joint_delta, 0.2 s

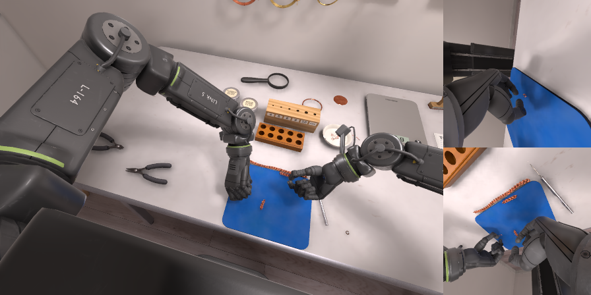R joints 79 53 -108 109 -56 50 -70, 375 -73 836, -30 94 -14, -12 -18 -98, 2, tips 14 29 90, 15 50 92, 6 37 62, -9 34 55, -19 34 49. L joints 91 17 -133 91 -31 59 7, 348 17 760, -13 -56 -82, 96 -28 4, 4, tips 15 -27 91, 15 -51 92, 5 -37 63, -8 -34 56, -18 -33 50. Torso joints 668. Camera 121 19 1325, 52 15 -84, 28 -96 0

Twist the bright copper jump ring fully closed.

R502501500501500501501500t500499500i500500500m500500500r500500500l500500499 L493507511501486503508499t500500500i500500500r500500500l500500500
